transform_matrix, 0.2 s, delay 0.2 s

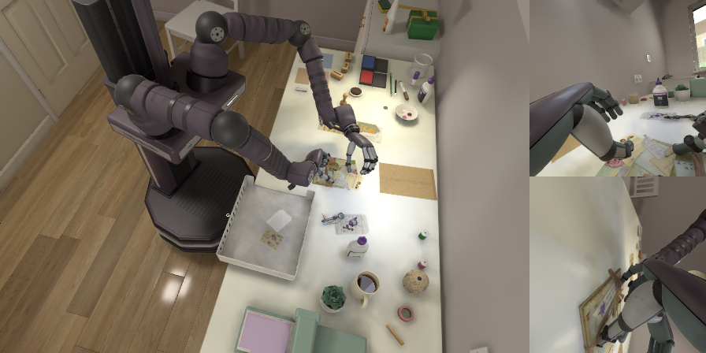R 602 147 13, 54 48 -69, -67 74 0, 66, tips 13 -14 141, 14 98 141, 7 35 78, -9 33 68, -22 32 61. L 708 176 50, 34 -72 -60, -76 17 -63, 50, tips 15 -9 139, 21 -75 141, 4 -75 141, -12 -75 136, -28 -77 121. Camera 786 -651 1131, -28 48 -83, 86 52 0
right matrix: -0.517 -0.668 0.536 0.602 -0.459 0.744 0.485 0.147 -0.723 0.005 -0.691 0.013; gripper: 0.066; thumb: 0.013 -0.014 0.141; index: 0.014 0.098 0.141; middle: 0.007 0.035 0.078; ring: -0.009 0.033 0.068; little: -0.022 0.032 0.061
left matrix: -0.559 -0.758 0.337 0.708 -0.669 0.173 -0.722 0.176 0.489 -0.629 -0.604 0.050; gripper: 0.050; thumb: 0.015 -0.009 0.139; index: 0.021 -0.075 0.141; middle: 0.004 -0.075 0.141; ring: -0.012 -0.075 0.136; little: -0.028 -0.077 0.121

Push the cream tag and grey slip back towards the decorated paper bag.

right matrix: -0.518 -0.668 0.534 0.602 -0.461 0.744 0.483 0.147 -0.720 0.004 -0.694 0.010; gripper: 0.045; thumb: 0.015 -0.001 0.142; index: 0.015 0.085 0.141; middle: 0.007 0.035 0.071; ring: -0.009 0.034 0.063; little: -0.022 0.033 0.057
left matrix: -0.560 -0.757 0.337 0.709 -0.669 0.173 -0.723 0.176 0.489 -0.630 -0.603 0.050
